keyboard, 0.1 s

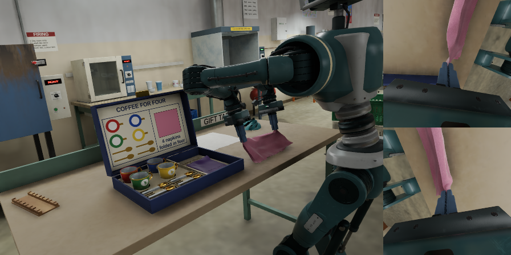R 365 357 1291, 11 97 -24, -62 25 75, 2. L 188 357 1146, 22 96 -15, 62 -25 -74, 2. Base. Camera 449, -2 24 97, 100 10 0

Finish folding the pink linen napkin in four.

R> a3 f3 w5 k1 z2 L> a5 f3 w5 x1
